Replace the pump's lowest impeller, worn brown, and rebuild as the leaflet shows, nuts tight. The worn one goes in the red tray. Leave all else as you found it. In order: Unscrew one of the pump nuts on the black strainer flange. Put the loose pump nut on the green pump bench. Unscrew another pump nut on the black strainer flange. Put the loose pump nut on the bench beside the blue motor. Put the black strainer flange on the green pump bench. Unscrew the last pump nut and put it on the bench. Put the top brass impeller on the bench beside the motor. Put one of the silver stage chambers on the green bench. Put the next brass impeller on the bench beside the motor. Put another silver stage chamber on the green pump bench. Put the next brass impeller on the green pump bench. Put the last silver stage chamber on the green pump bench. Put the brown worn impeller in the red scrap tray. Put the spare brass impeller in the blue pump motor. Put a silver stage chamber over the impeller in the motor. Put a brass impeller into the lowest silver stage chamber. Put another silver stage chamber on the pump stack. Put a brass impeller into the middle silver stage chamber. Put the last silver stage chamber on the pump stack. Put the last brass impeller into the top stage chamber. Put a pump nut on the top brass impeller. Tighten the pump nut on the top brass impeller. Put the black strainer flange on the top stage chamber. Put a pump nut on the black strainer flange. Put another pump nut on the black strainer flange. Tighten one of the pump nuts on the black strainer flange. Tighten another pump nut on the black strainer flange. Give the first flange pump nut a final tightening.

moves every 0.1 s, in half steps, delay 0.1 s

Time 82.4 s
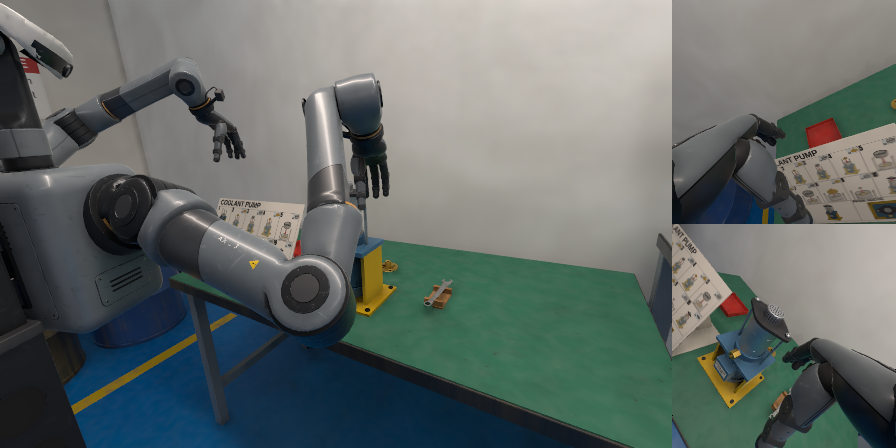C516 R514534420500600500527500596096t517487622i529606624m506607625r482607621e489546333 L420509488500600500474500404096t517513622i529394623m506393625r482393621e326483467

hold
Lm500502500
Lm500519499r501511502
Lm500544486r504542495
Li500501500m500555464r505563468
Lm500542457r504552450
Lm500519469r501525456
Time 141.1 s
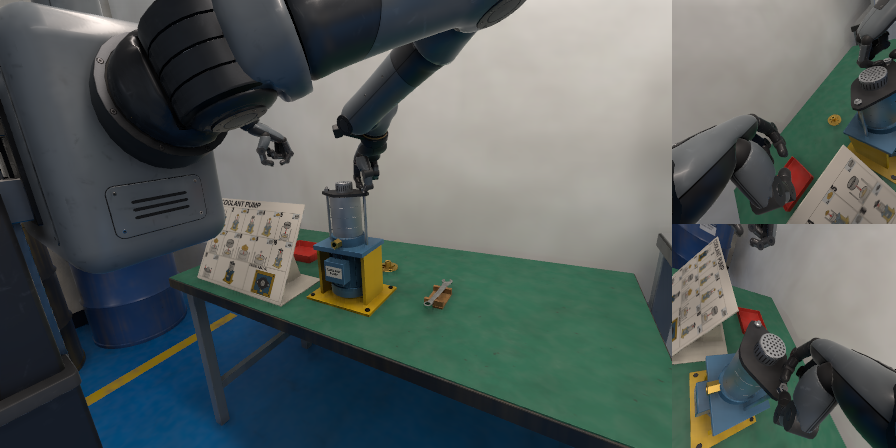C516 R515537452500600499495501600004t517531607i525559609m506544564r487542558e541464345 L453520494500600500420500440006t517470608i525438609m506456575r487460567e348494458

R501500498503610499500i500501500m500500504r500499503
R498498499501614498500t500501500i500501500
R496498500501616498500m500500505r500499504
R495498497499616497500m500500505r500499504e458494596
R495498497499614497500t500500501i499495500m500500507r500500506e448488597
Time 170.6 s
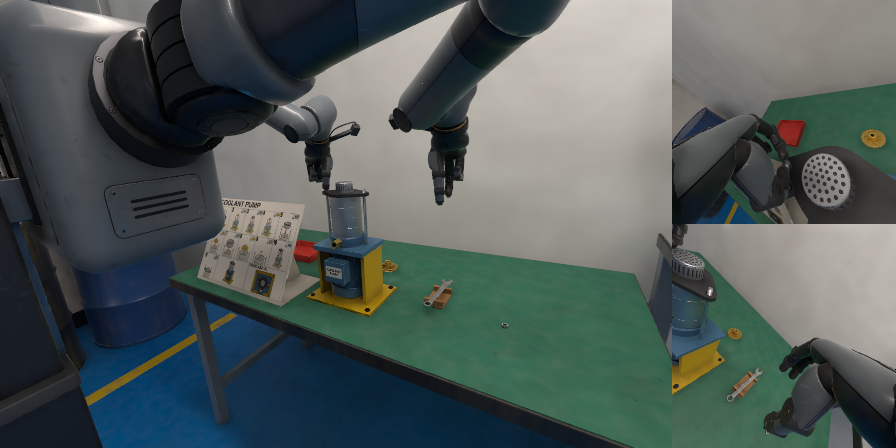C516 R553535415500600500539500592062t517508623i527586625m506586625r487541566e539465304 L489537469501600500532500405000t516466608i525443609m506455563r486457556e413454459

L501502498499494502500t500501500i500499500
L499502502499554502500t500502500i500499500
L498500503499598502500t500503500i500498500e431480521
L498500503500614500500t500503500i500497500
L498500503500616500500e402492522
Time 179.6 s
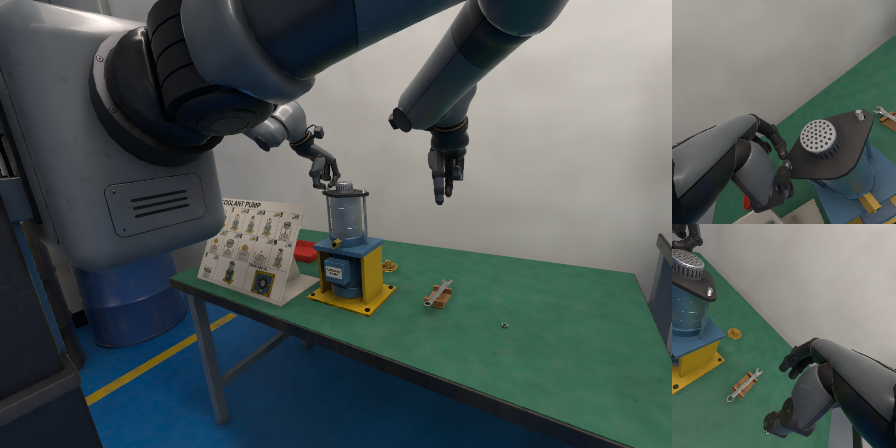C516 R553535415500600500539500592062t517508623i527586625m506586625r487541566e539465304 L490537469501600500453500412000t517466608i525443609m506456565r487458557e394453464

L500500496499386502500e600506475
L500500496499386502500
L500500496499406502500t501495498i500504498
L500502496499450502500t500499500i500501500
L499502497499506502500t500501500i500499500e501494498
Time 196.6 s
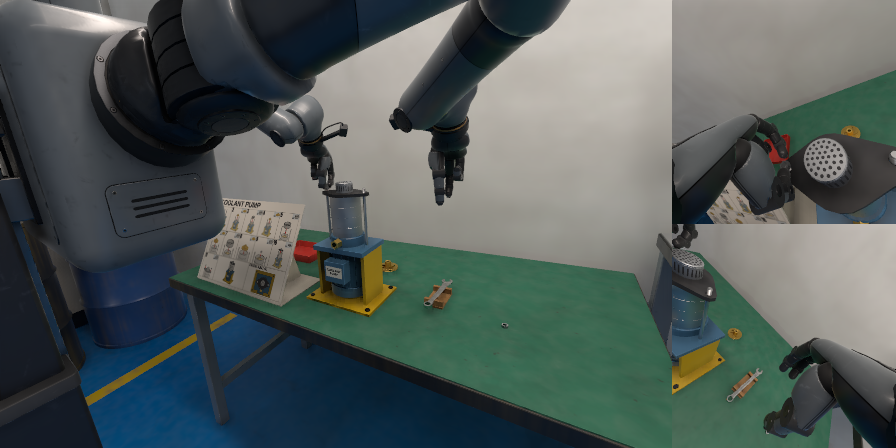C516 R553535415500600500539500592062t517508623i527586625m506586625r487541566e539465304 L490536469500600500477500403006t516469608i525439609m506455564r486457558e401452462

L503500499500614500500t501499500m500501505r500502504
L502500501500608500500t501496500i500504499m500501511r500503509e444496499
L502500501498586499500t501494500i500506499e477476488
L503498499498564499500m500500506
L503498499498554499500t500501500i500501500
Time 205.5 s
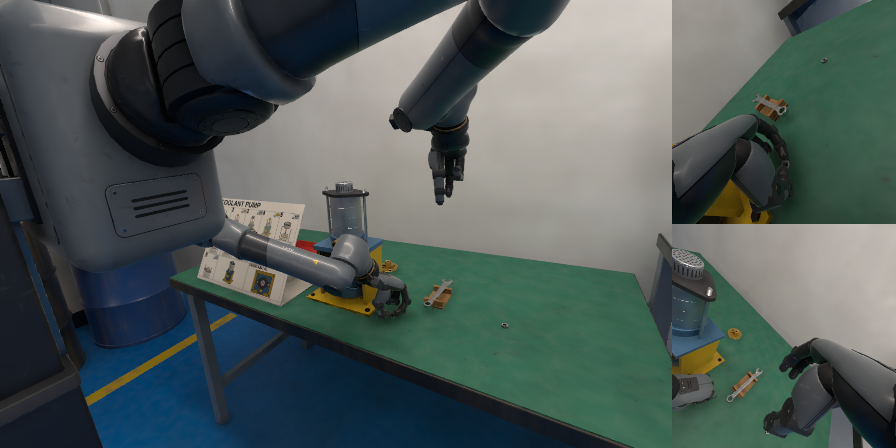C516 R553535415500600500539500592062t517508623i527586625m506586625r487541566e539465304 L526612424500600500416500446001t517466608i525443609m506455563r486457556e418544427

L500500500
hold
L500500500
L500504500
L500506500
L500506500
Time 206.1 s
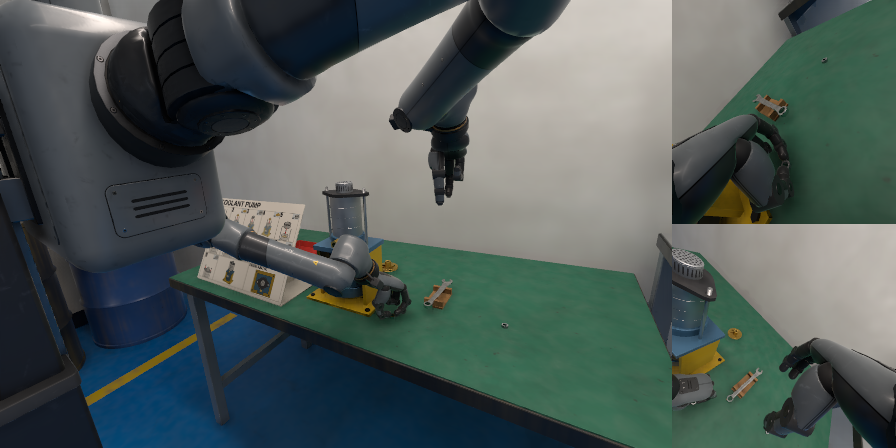C516 R553535415500600500539500592062t517508623i527586625m506586625r487541566e539465304 L527613424501600500416501446001t517466608i525443609m506455563r486457556e418544427

L500506500
L498508499
L500500500
hold
hold
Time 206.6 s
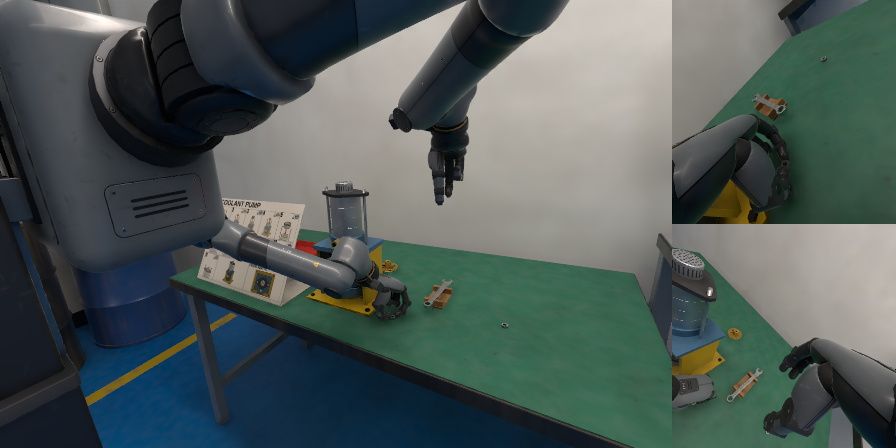C516 R553535415500600500539500592062t517508623i527586625m506586625r487541566e539465304 L527613424501600500416501446001t516466607i525443609m506455563r486457556e418544427

hold
hold
hold
R491480506500502500500 L498500499t501494498i499506497
R480462518500506500500 Lt501498499i500502499
R458462538500506500500 Lt500501500i500499500
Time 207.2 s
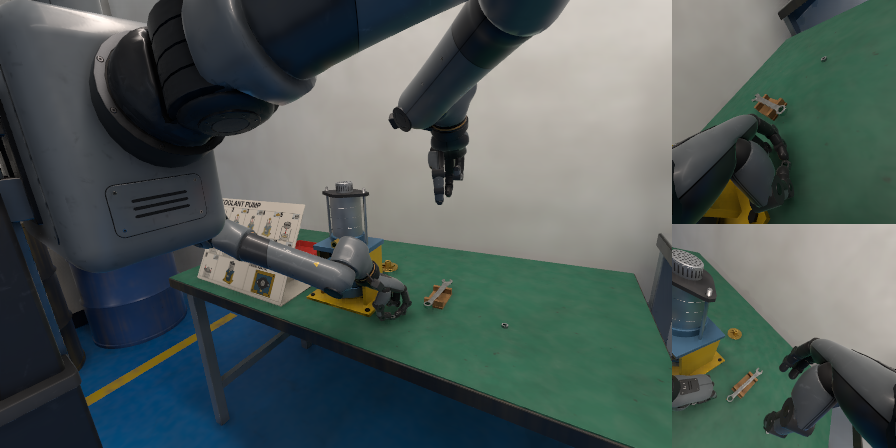C516 R552533415499600500540500592062t517508623i527586625m506586625r487541566e538465304 L527613424501600500416501446001t517466608i525443609m506455563r486457556e418544427

R440472555500506500500
R433482564498508499500 Lt500503500i500498500
R431488566500508500500 L502496501t500505500i500494500m500501503r500501502
R429490567501506498500e514498577 L500474500m500500506r500502506
R427488566501506498500 L500450500m500500506r500503507
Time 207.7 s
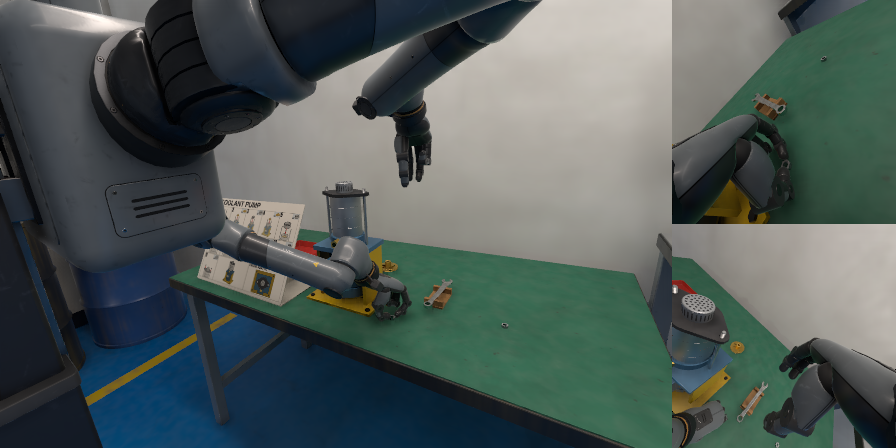C516 R537526429499600500546501589062t517508623i527586625m506586625r487541566e543465318 L527613424501600500416501446004t517469607i525441609m506455564r486458557e418544427

R427488566500508500500 L500438500m500500506r500501506
R427490566500508500500 L498436499t501500500m500500505r500500505
R430490565500506500500e490494590 L500442500m500501505
R431490563500506500500 L500454500
R433490560501506498500 L500472500
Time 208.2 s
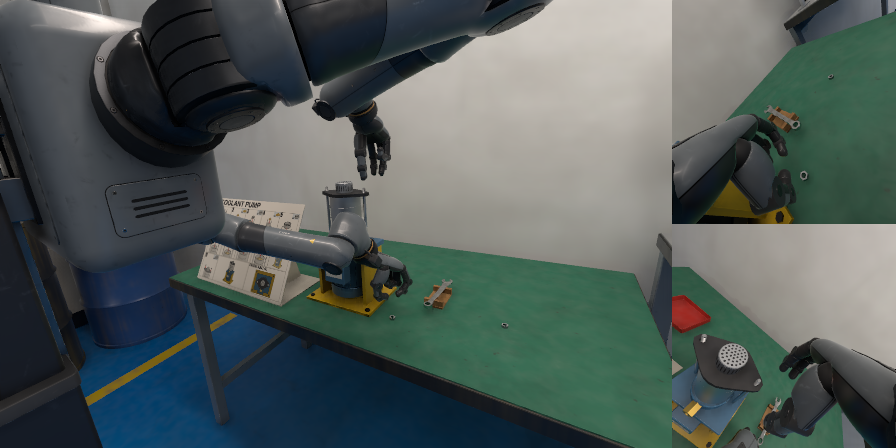C516 R517523447499600500552501585062t517508623i527586625m506586625r487541566e542465343 L526598424501600500416501446009t517471608i525437609m506456573r487460566e417543431

R438490556501506498500
R452492543500506500500
R468496530
R484498514
R496498502503500499500
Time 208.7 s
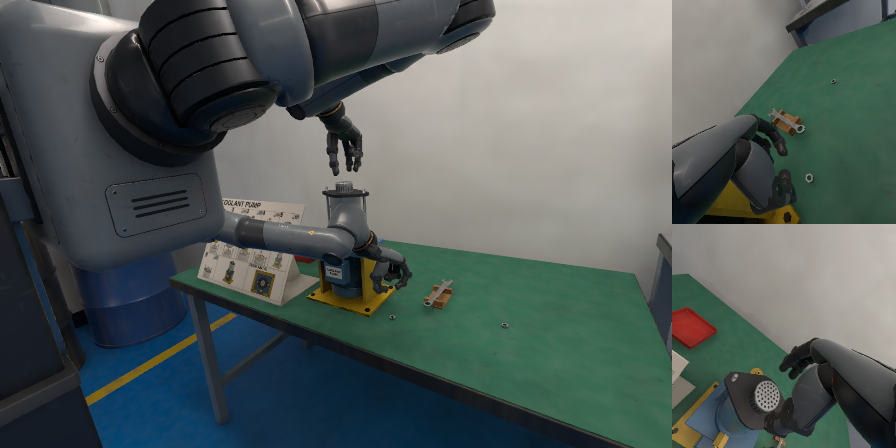C516 R503522460500600499556501583062t517508623i527586625m506586625r487541566e536465361 L526595424501600500416501446008t517471607i525437609m506456574r487460566e417542432

L501500498
hold
hold
hold
Lt500501501i500498502
Lt500506507i501490510
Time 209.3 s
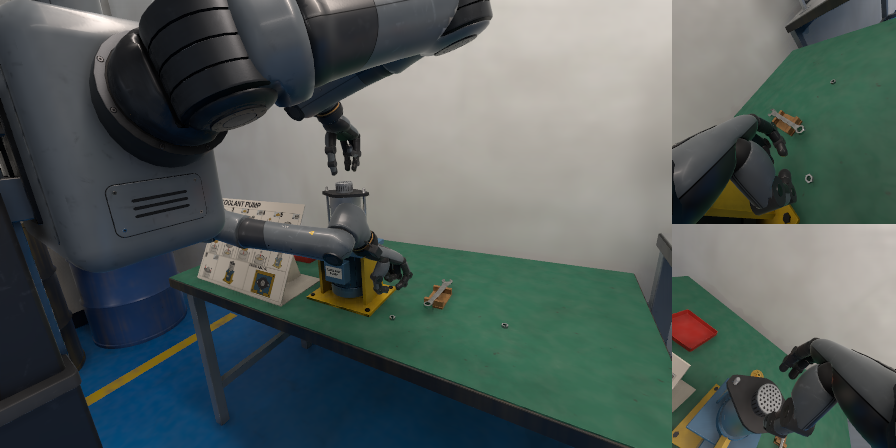C516 R502521461500600500556500583062t517508623i527586625m506586625r487541566e536465362 L527595424501600500416501446008t517471607i525437609m506456574r487460566e417542432

Lt499519515i502475516
Lt500531514i503466512
Lt500530508i502471504
Lt500524500i501485499
Li501493498
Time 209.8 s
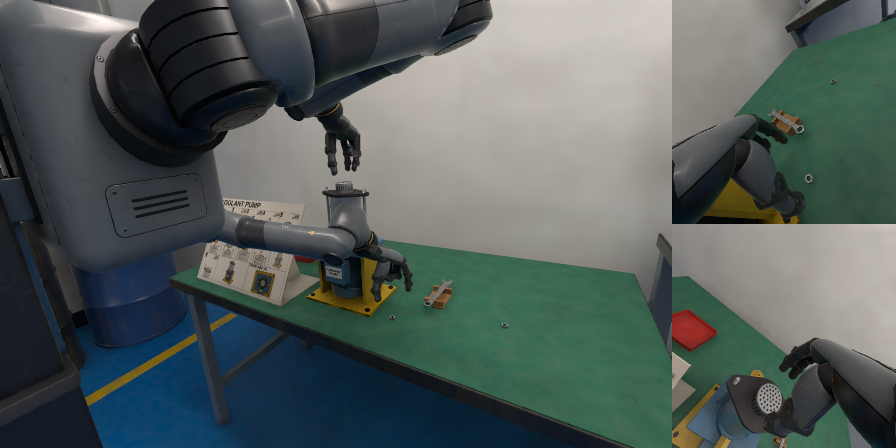C516 R502521461500600500556500583062t517508623i527586625m506586625r487541566e536465362 L527595424501600500416501446055t517500624i528401625m506456574r487460566e417542432

Li500497499
hold
hold
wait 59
R500520500e499500502 L483484485t500488502i499510502
R500542500 L462468470t500483502i498516502
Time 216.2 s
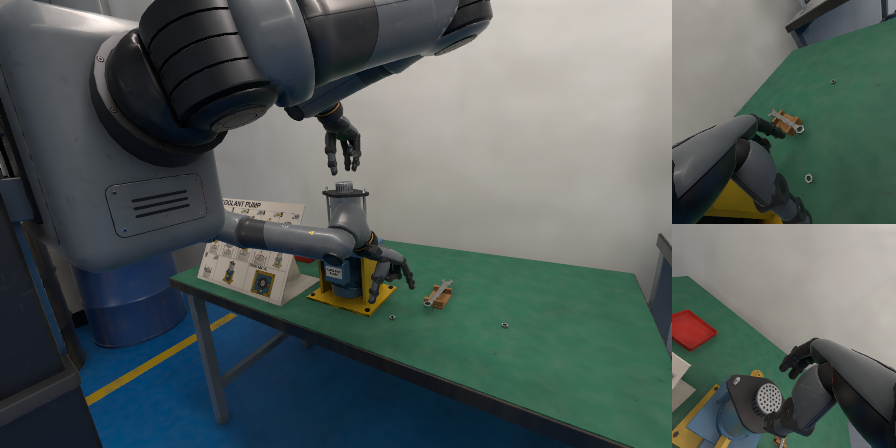C516 R502521461500600500556500583062t517508623i527586625m506586625r487541566e536465362 L527595424501600500416501446071t516513622i529394623m506456574r487460566e417542432

R499544502 L445454459t500483501i498515501e465510511
R497536501 L435444453501498503500t500488500i499511500e463510510
R498530499 L423440457t500488500i499510500e455512508
R501522498t500503500i500498500m500497500 L417442470t500486500i499511500e446512511
R500512500t500509500i499492500m500492500 L412448495499498502500t500486500i499511500e436506520
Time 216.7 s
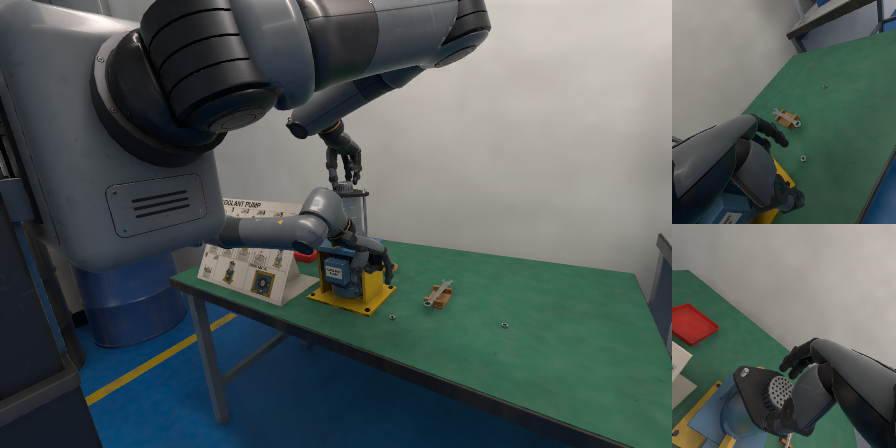C516 R502531461500600500556500583062t517508623i527586625m506586625r487541566e536468363 L512582414501600500417501445039t517491624i527414625m506456575r487460566e407546434

Rt500512500i499489500m500488500 L407456518i499511500
Rt500511500i499488500m500488500 L408464540t500493500i499512500
R500500500t500510500i499488500m500488500 L409470552501498503500t500494500i499506500
Rt501500500i500500499m500500499 L412472559t500498500i499505500e406478527
Rt501506499i500500499m500499498r500500498 L416470561e403468528
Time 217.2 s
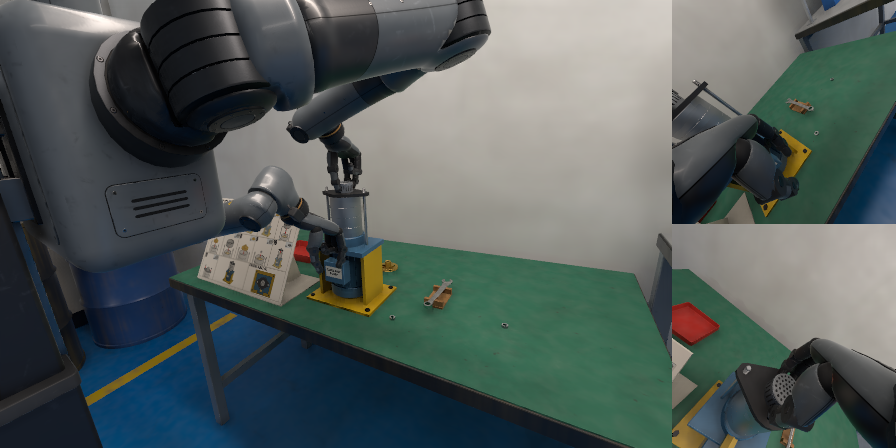C516 R502533461500600500556500583040t516517624i526574625m506574625r487541566e536469363 L487570420501600500417501444016t517476624i525432625m506456575r487460566e385546440

Rt501512498i500498499m500497498r500500497 L419464563t500498499i499506498e406462522
L425460562t500498500i500501500e414458518
Rt500513498i499493500m500492499r500500497 L443458552500498500500e437478499
Ri499492499r500500497 L462456543e474546432
L472456539i500499500e520608357
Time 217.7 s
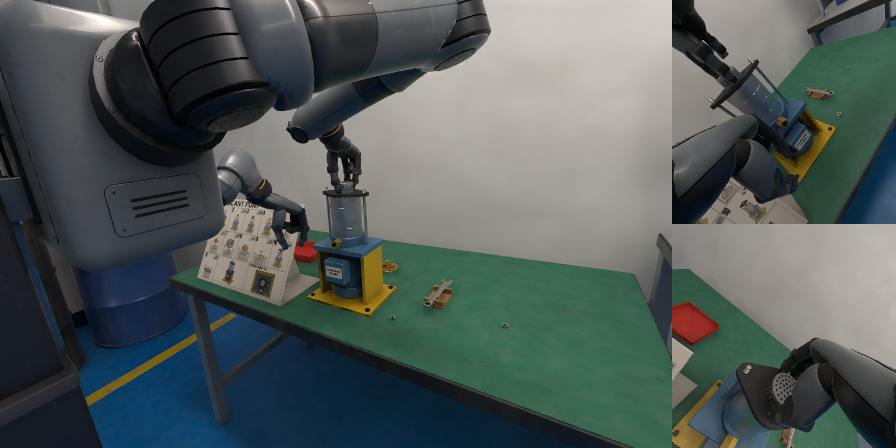C516 R502533461500600500556500583040t517518623i526575625m506575625r487541563e536469363 L467561436501600500418501443012t517474623i525434625m506456575r487460566e361537444

Rt501513498r500500497 L470448545e568612331
Ri500494499m500493498 L470438552502498504500e604578364
L472432558e606534438
Rt501512498i500495499r500501498 L475430567501498503500e583504511
Rm500494498r500501498 L478432578
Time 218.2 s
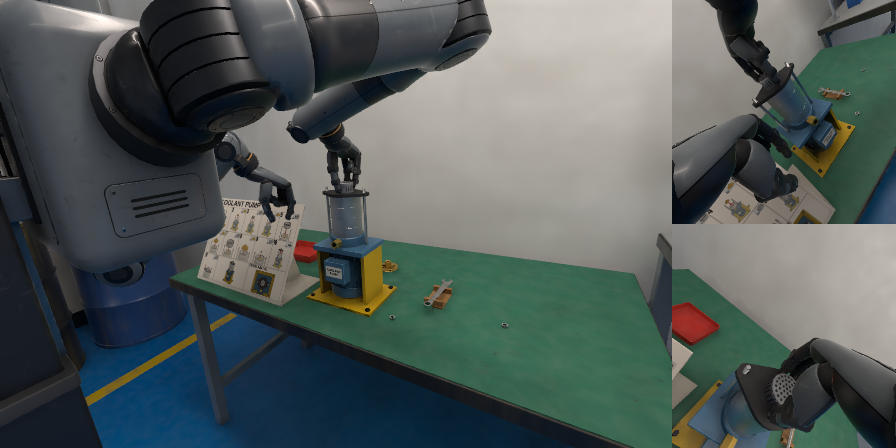C516 R502533461500600500556500583039t517518624i526574625m506574625r487541559e536469363 L459545449501600500418501442012t517473624i525434625m506456575r487460566e378558412

L483442588500498500500
Rr500501499 L488458596500498500500
L492474601
L494484602502498501500
L494488602
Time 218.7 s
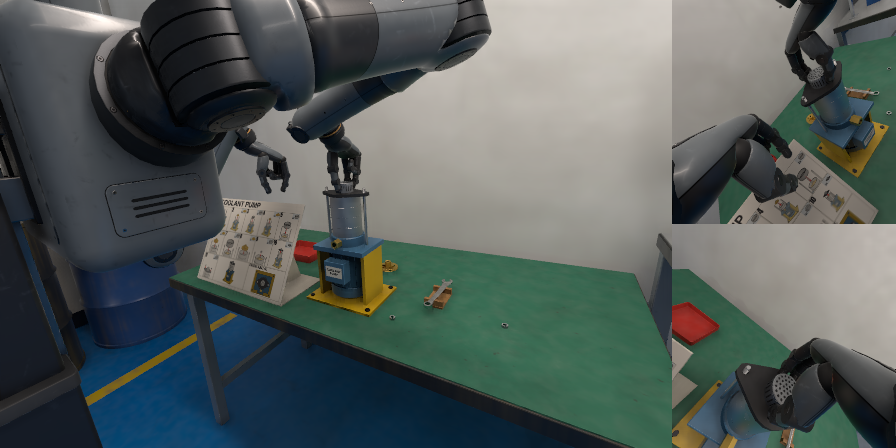C516 R502533461500600500556500583039t517518624i526574625m506574625r487542557e536469363 L454532473500600499419500442012t517473624i525434625m506456575r487460566e391553427

L494490586
L496492563503498499500
L499496537
hold
hold
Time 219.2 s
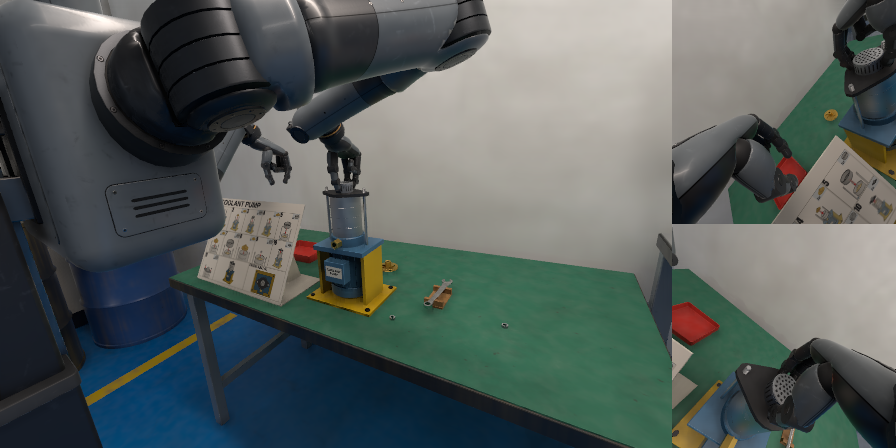C516 R502533461500600500556500583039t517518624i526574625m506574625r486542557e536469363 L453530493500600500420500441012t517473624i525434625m506456575r487460566e392547437

L501500498
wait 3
L501500498
hold
L501500498
hold
hold
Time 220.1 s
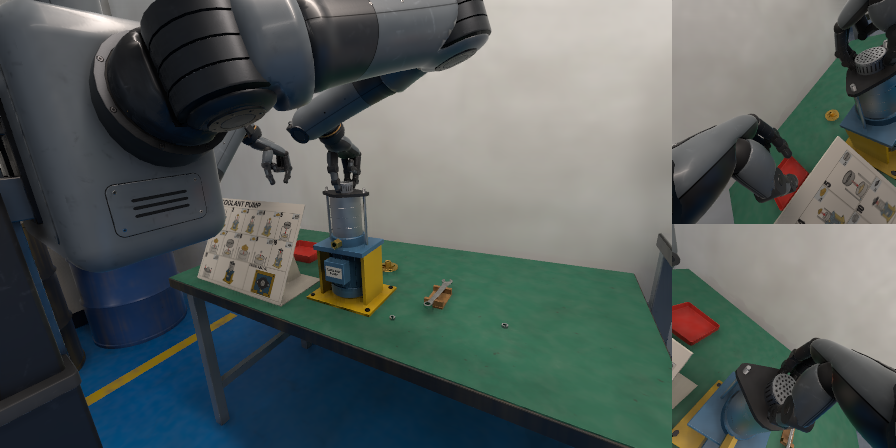C516 R502533461500600500556500583039t517518624i526574625m506574625r486542557e536469363 L453530493500600500420500440012t517473624i525434625m506456575r487460566e392547437

R500472500
R505448496
R523444481
R545456464t501513498m500493498
R568478450t501514497i500494499
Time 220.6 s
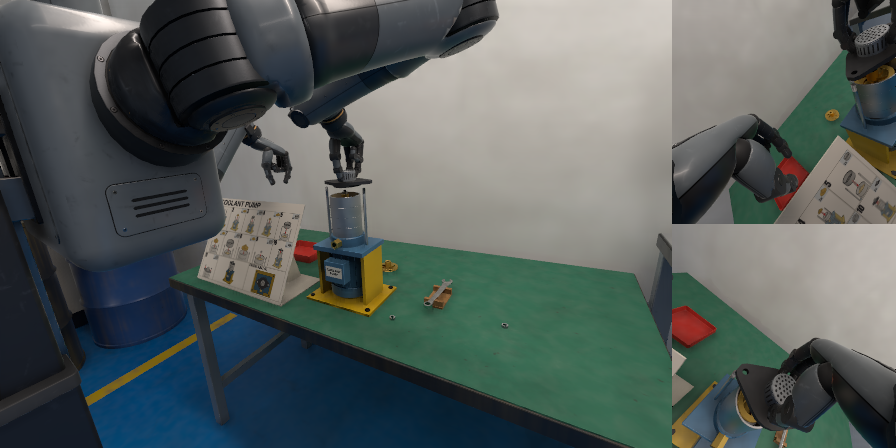C516 R506524458500600500556500583039t517518624i526574625m506574625r486542557e537466360 L453530494500600500420500440012t517473624i525434625m506456575r487460566e392547437

R582500440e523494416
R585510437499500502500t501514498
R585510437
R583510438
R584508439
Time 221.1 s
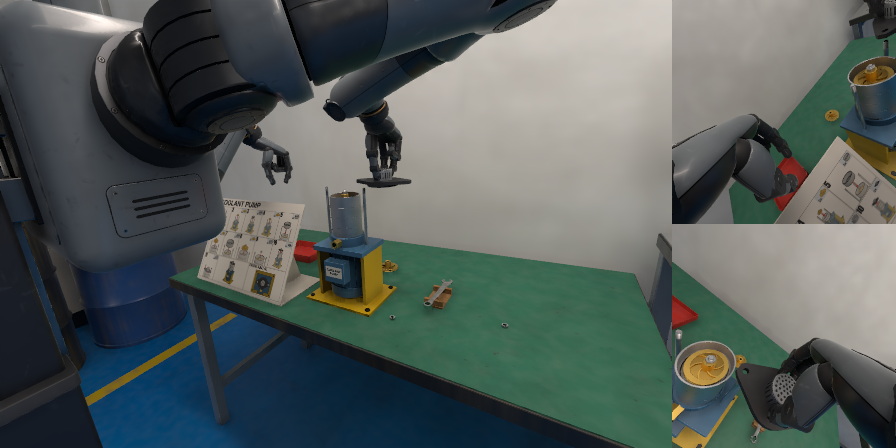C516 R528525442500600500556500583039t517518624i526574625m506574625r486542557e543465337 L453530493500600500420500440012t517473624i525434625m506456575r487460566e393547437

R585508437e496496422
R585510437e491494427
R584512436e488498432
R584512436e487500438
R584514439e486498447
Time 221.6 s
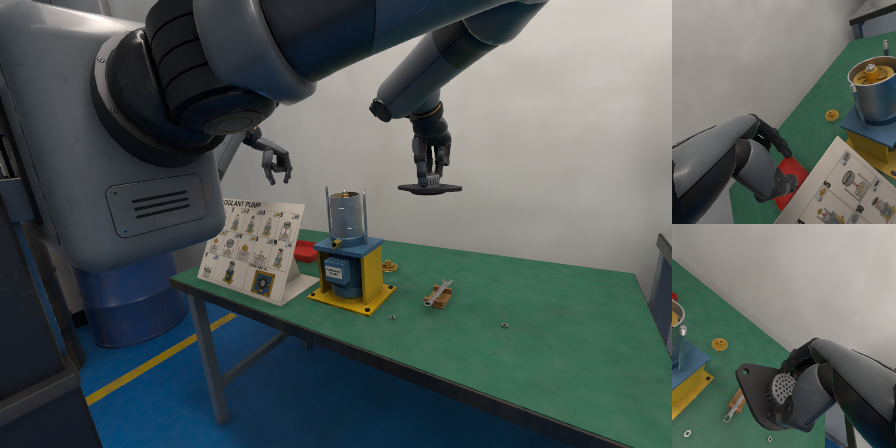C516 R551528425500600500556500583039t517518624i526574625m506574625r486542557e542465316 L453530493500600500420500440012t517473624i525434625m506456575r487460566e392547437

R583520441
R582526440
R582530440
R579538443
R576546445
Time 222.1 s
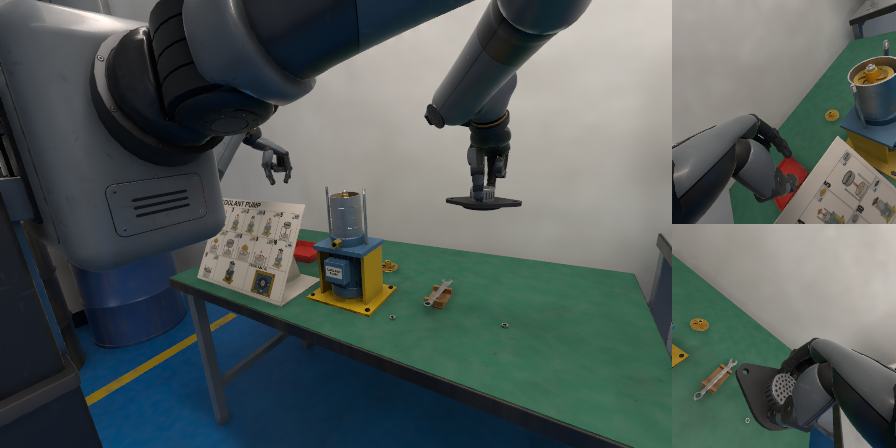C516 R574535409500600500556500583039t517518624i526574625m506574625r486542557e539466304 L453530493500600500420500440012t517473624i525434625m506456575r487460566e392547437

R572554448
R568562450
R560570455
R556576459
R548584464e512520522
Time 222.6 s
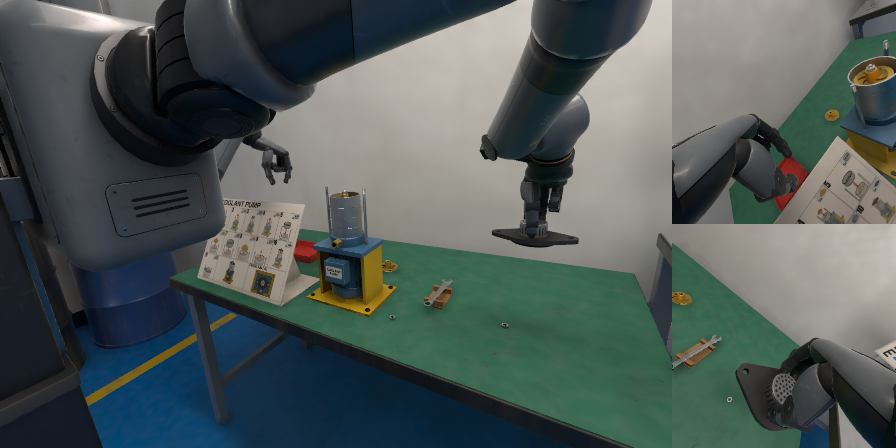C516 R593552396500600500556500583039t517518624i526574625m506574625r486542557e539469302 L453530493500600500420500440012t517473624i525434625m506456575r487460566e392547437

R543588468
R536590475
R530596478
R524600484
R517602487
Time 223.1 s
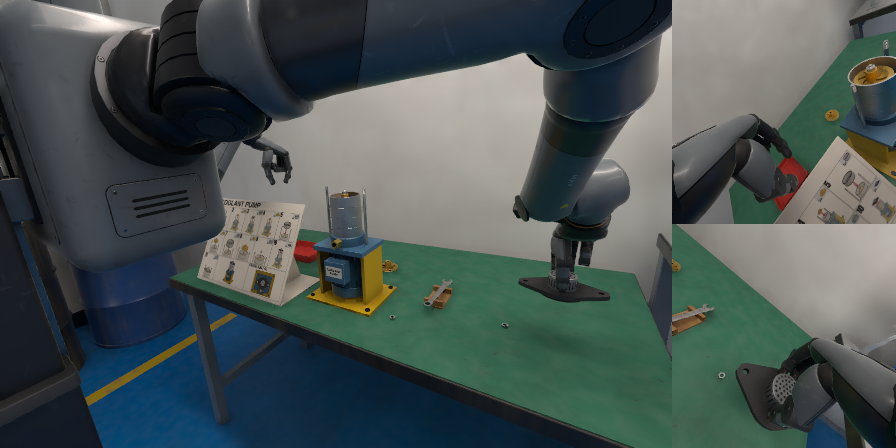C516 R604578388500600500556500583039t517518624i526574625m506574625r486542557e543478310 L453530493500600500420500440012t517473624i525434625m506456575r487460566e392547437

R511598493
R508590495
R504570500
R502548501
R502522501
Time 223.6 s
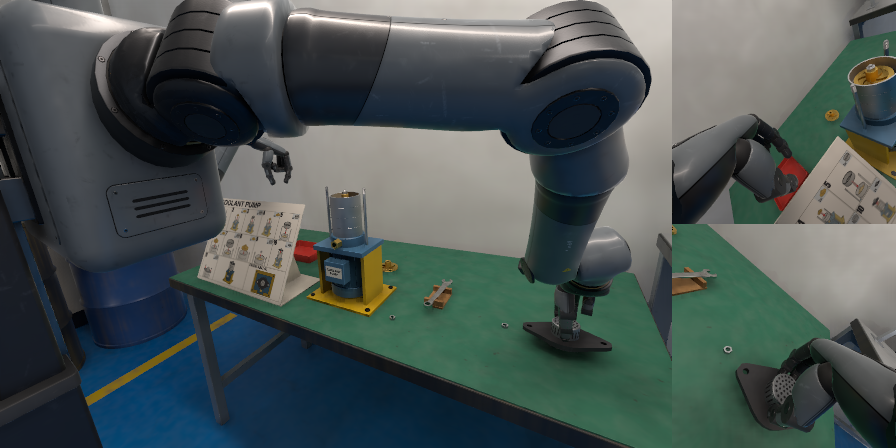C516 R606602387500600500556500583039t517518624i526574625m506574625r486542557e545494319 L453530493500600500420500440012t517473624i525434625m506456575r487460566e392547437

hold
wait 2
R500498500
hold
R497498501e497512489
Re495520481
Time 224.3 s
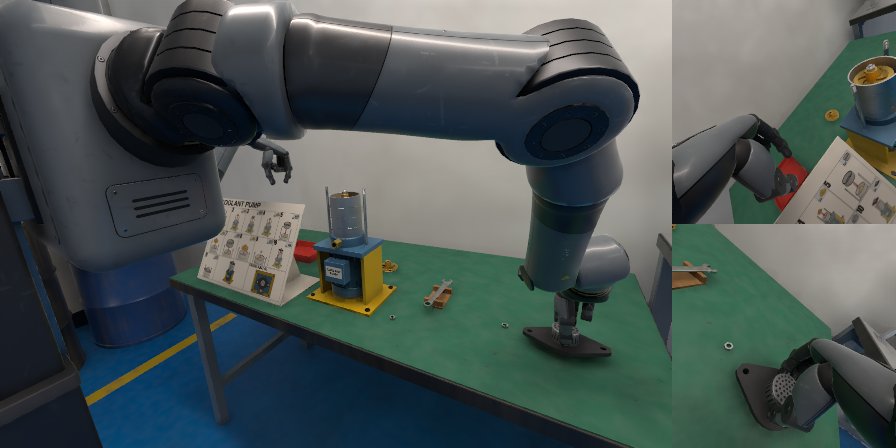C516 R606604387500600500556500583039t517518624i526574625m506574625r486542557e545496321 L453530493500600500420500440012t517473624i525434625m506456575r487460566e392547437

R498500499e494526480
R500498500502500501500e492530479
R500498500e491528480
Re488530478
R499498502e486534480
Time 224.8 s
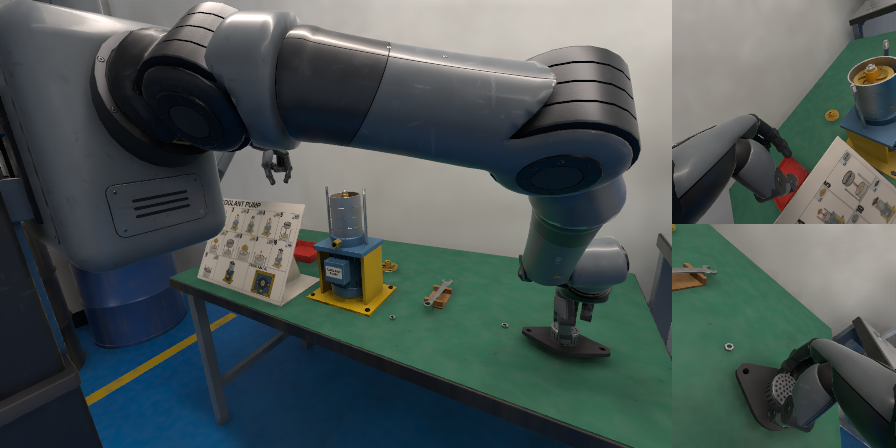C516 R606604387500600500557500582039t517518624i526574625m506574625r486542557e543503315 L453530493500600500420500440012t517473624i525434625m506456575r487460566e392547437

Re488534485
R499498502e485534486
Re484536488
Re485534491
hold
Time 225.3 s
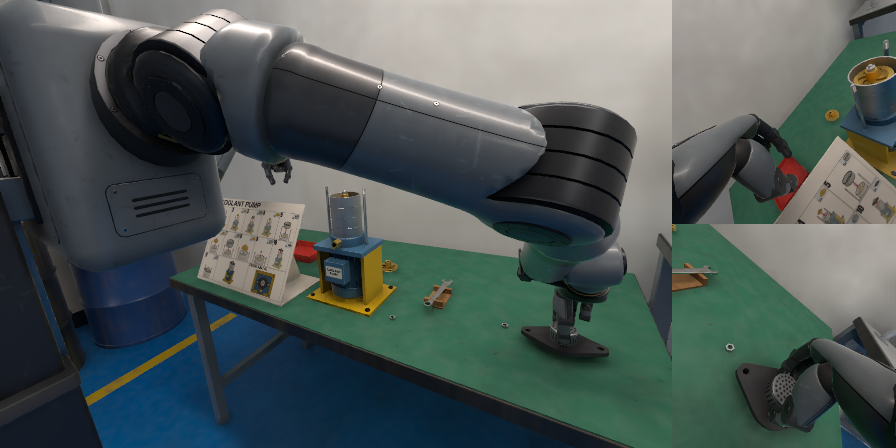C516 R606604387500600500557500582039t517518624i526574625m506574625r486542557e539512311 L453530493500600500420500440012t517473624i525434625m506456575r487460566e392547437

R498498499
hold
hold
hold
R500504500
R500510500
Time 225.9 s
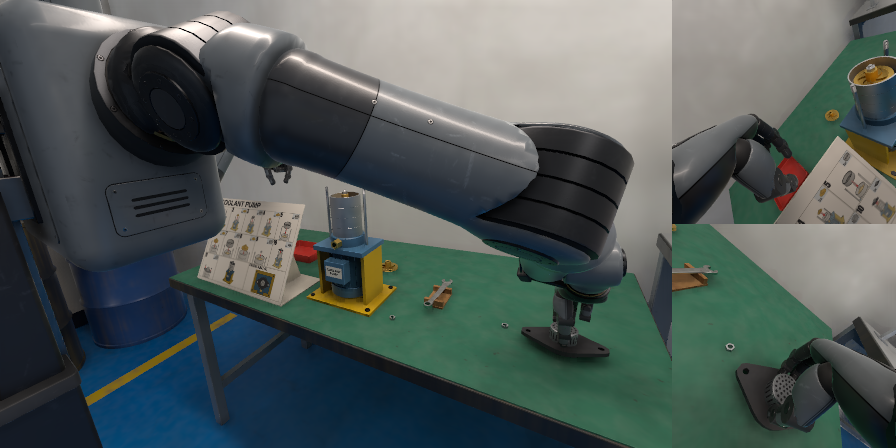C516 R606604387500600500557500582039t517518624i526574625m506574625r486542557e537514310 L453530493500600500420500440012t517473624i525434625m506456575r487460566e392547437

R499514502
R500512500
hold
R498502499t500514497
hold
hold
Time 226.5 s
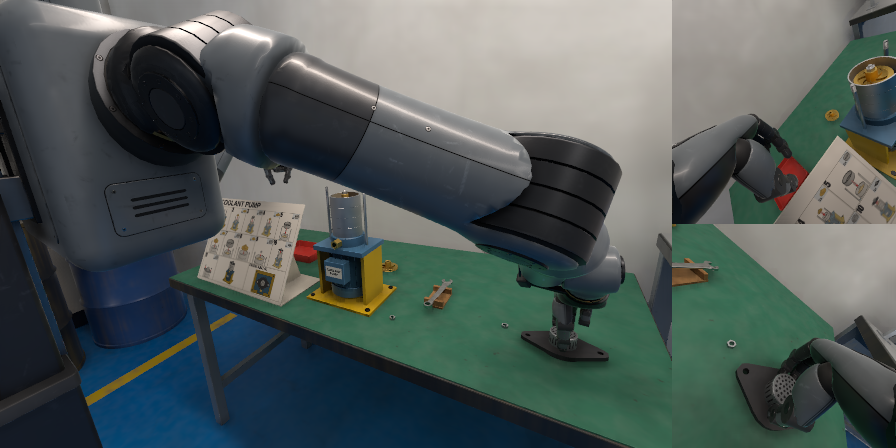C516 R606607387500600500557500582039t516518623i526574625m506574624r486542557e537516311 L453530493500600500420500440012t517473624i525434625m506456575r487460566e392547437

R500504500t500507499i500497499m500496499
Rt500500501i500499500m500499500
R500502500t500499500i500501500m500501500
Rt500499500i500502500m500502500
Rt500499500i500503500m500503500
Rt501498500i500503500m500503500
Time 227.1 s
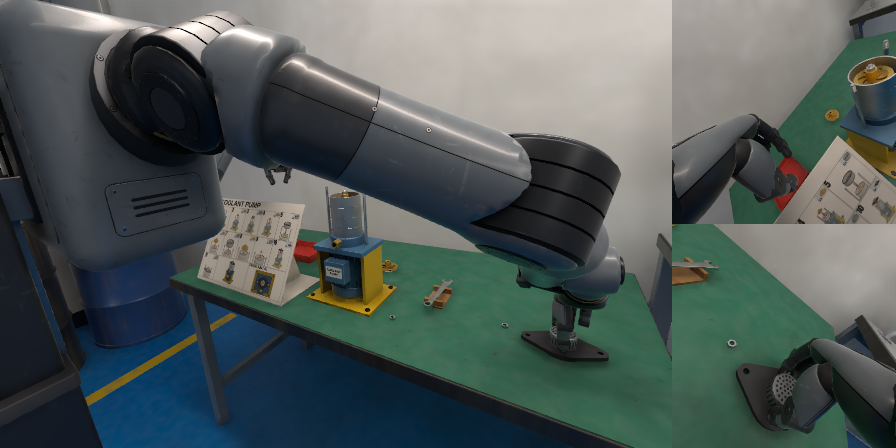C516 R606607387500600500557500582043t516516624i526575624m506575625r486542557e537516312 L453530493500600500420500440012t517473624i525434625m506456575r487460566e392547437

Rt501492500i501508500m500508500r500499504
Rt501492500i501509500m500509500r500499505
Rt500494500r500499505
Rr500499505
Rr500499505
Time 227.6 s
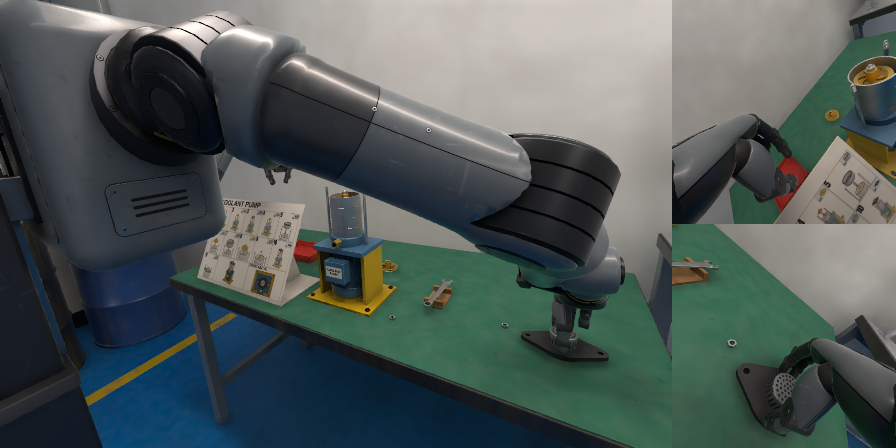C516 R606607387500600500557500582061t517508624i527585624m506585625r487541562e537516312 L453530493500600500420500440012t517473624i525434625m506456575r487460566e392547437

hold
hold
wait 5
R498492499
R498476499
R500460500
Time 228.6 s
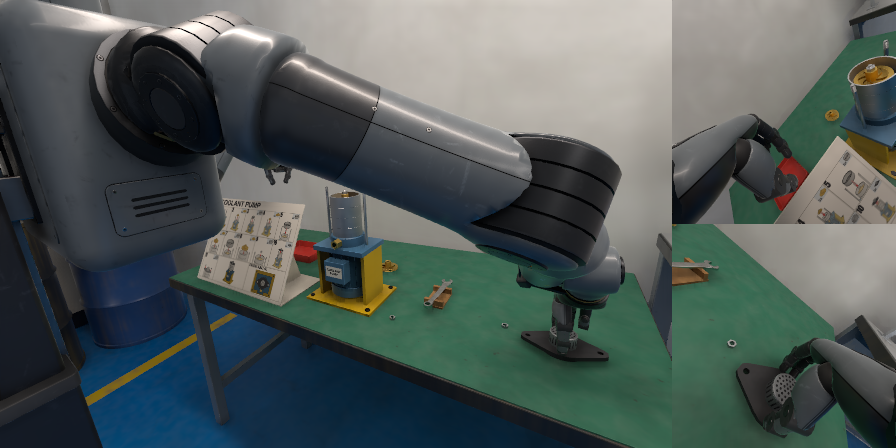C516 R606606387500600500557500582062t517507624i527586624m506586625r487540566e537516311 L453530493500600500420500440012t517473624i525434625m506456575r487460566e392547437

R500454500
R498458499
R498466499
R500478500
hold
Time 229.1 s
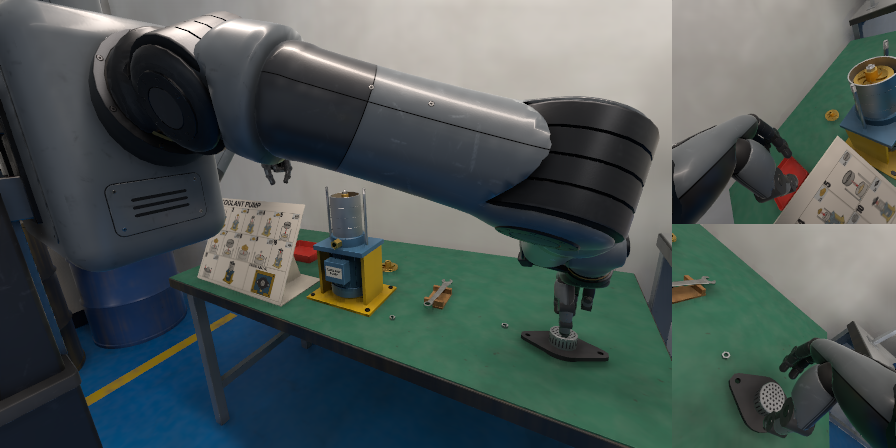C516 R606596387500600500557500582062t517507624i527586624m506586625r487540566e538510306 L453530493500600500420500440012t517473624i525434625m506456575r487460566e392547437

R500498500
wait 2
Ri500501500m500499500
Rt500495500i501506501m500490498
Rt500488500i501513501m500468480
Rt500483499i501516500m500461462
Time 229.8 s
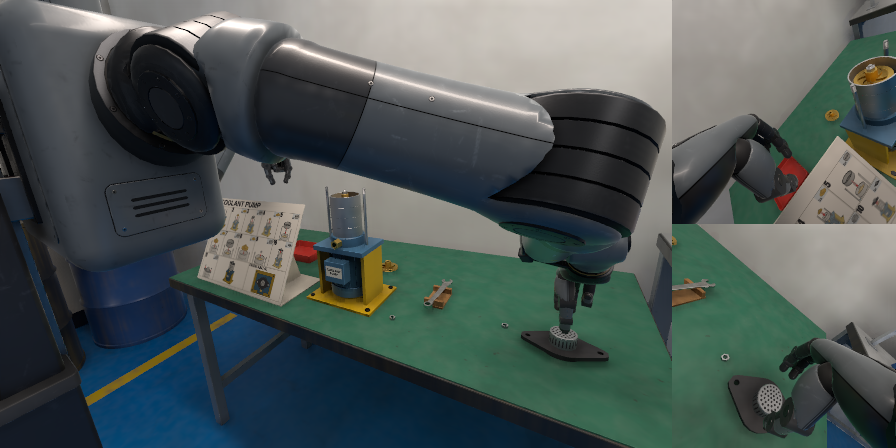C516 R606595387500600500557500582062t517506624i527587625m506583624r487540566e538510306 L453530493500600500420500440012t517473624i525434625m506456575r487460566e392547437

Rt500485498i501513498m500472459
Rm500489474
Rm500497489
Rm500499494
hold
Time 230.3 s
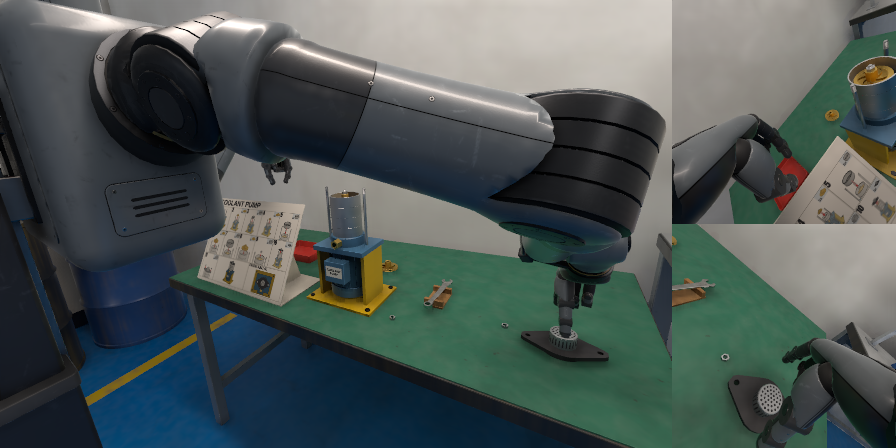C516 R606595387500600500557500582070t516488622i529605624m506544580r487540566e538510306 L453530493500600500420500440012t517473624i525434625m506456575r487460566e392547437

Rm500500497
hold
R500496500t500508502i499493502
R500476500500498500500t501514502i499488502
R497450501500496500500t500516498i498485499
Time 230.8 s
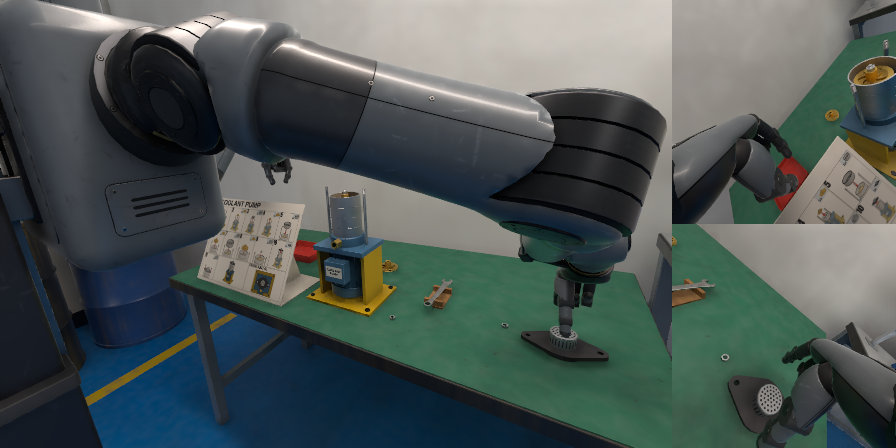C516 R606594387500600500557500582065t517491623i529602625m506544575r487540566e538509306 L453530493500600500420500440012t517473624i525434625m506456575r487460566e392547437

R492424505500496500500t500512495i499489497
R488408509500494500500t500511489i499491491
R480402514500492500500t500512486i499489485
R471404520500492500500t500511489i499489487
R461410525499492502500t500510494i499489493
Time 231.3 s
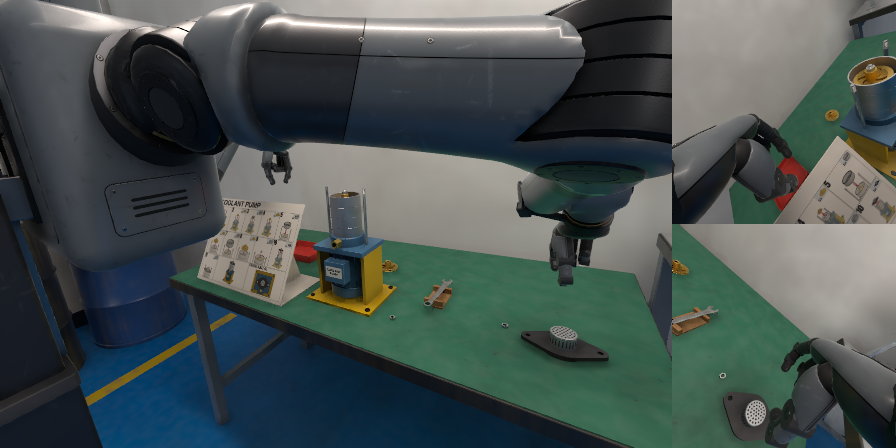C516 R602571389501600500552499585031t517514611i527580613m506544575r487540566e539498300 L453530493500600500420500440012t517473624i525434625m506456575r487460566e392547437

R451416534499492502500t500509498i499489498
R444424541499492502500t500511500i499488500
R437434546500492500500t500502499i500499499m500500499
R429446550500492500500t500496500i500499500m500501500
R424456555500494500500t500498500i500498500
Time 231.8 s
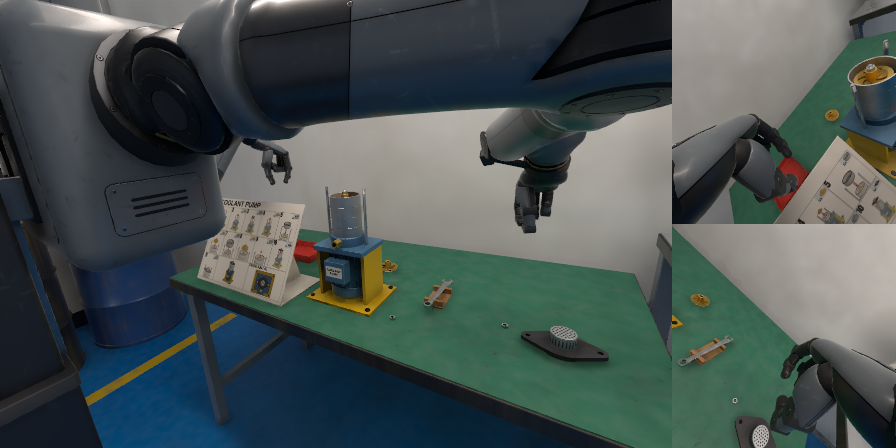C516 R587551400501600500546500589014t517525607i526567609m506544575r487540566e539488298 L453530493500600500420500440012t517473624i525434625m506456575r487460566e392547437

R422464558499494502500t500501500
R421472560499492502500t500504500
R418480560500492500500t500505500m500499500
R417482559500494500500t500501500i500499500
R418482560502494501500t501502499i500496499m500499498r500500499e513520541
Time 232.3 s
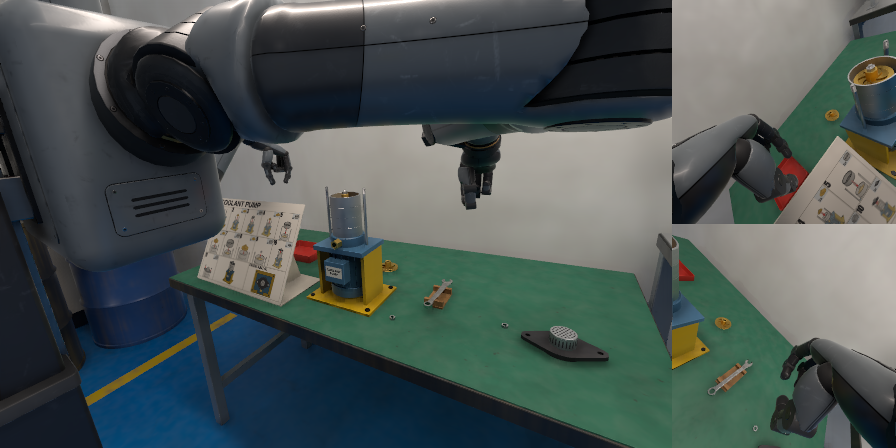C516 R566543415500600500540500592011t517527608i526564609m506544575r487540566e541491303 L453530493500600500420500440012t517473624i525434625m506456575r487460566e392547437

R418484560502494501500t500502500i500499500m500500499r500500501
R416482561500494500500t500502499i500498499r500500499
R416482561500494500500t500501500i500502500m500500501r500500501
R417484559500494500500
R418484560500494500500t500500501i500502501
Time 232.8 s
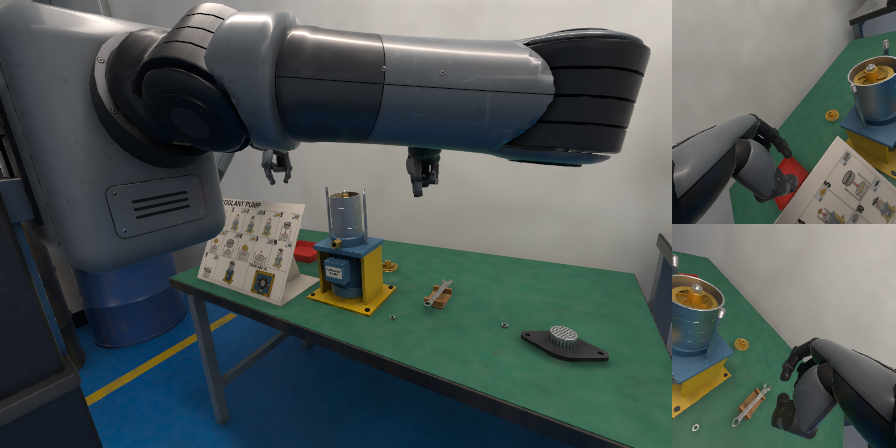C516 R543538432500600500535500594008t517529607i525563608m506544574r487540566e544498317 L453530493500600500420500440012t517473624i525434625m506456575r487460566e393547437

R418482560500494500500
R418482560500494500500
R417482559500492500500
R417484559500492500500e489502580
R421486557
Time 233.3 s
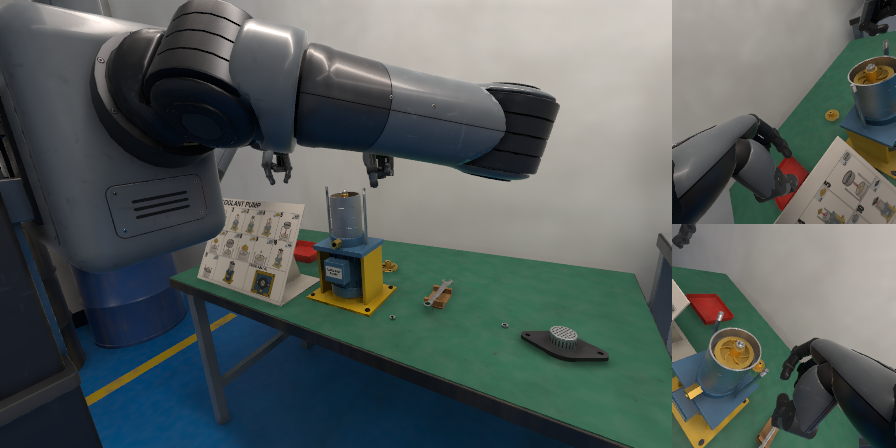C516 R520533448500600499529501596008t517529608i525564609m506543575r487540567e543503338 L453530493500600500420500440012t517473624i525434625m506456575r487460566e393547437

R426488551500496500500
R443498540500494500500
R463506526
R483508513502498501500
hold
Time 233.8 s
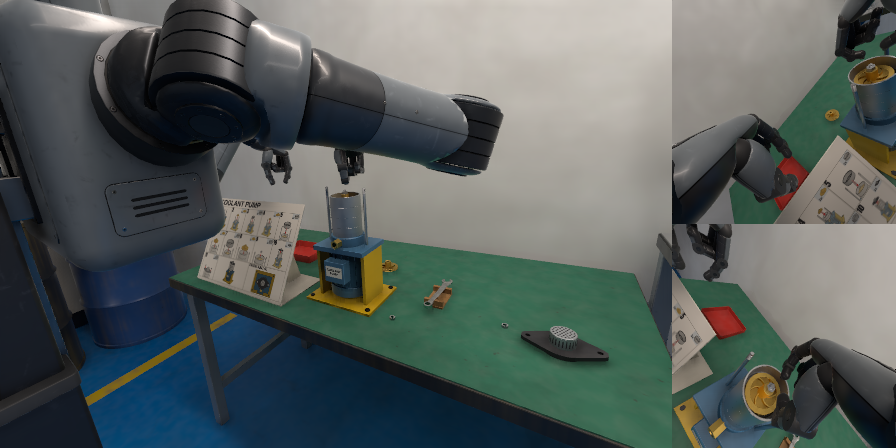C516 R505533459500600499525501597008t517529608i525564609m506543575r487540567e538504356 L453530494500600500420500440012t517473624i525434625m506456575r487460566e392547437

hold
hold
hold
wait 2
R500502500
R498504503500498500500
